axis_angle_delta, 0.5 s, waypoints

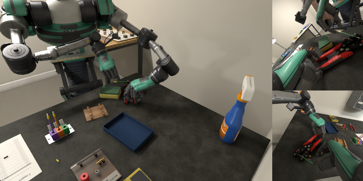R 344 170 58, 2 38 -92, 99 -15 -4, 7, tips 15 31 124, 15 62 125, 6 44 74, -10 40 66, -21 39 59. L 516 187 18, -6 -20 -98, 37 91 -21, 32, tips 15 -28 123, 26 -89 126, 6 -60 120, -10 -43 56, -22 -42 51. Base. Camera 1059 -67 457, -76 36 -54, 43 90 0

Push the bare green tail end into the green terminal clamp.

right position: -0.5 2.1 -1.6; rotation: 0.01 0.00 -1.00 8.2; gripper: 0.0; thumb: 0.1 1.3 -0.4; index: 0.2 -1.2 -0.4; middle: 0.0 0.0 -0.1; ring: 0.0 0.0 -0.2; little: 0.0 0.0 -0.1
left position: 0.0 0.0 -0.7; rotation: 0.93 -0.36 0.10 1.2; gripper: 1.7; thumb: 1.0 -3.4 -1.5; index: -0.5 3.9 -0.8; middle: 0.0 0.0 0.0; ring: 0.0 0.0 -0.1; little: 0.1 0.1 0.1
base: 0.0 0.0 0.0
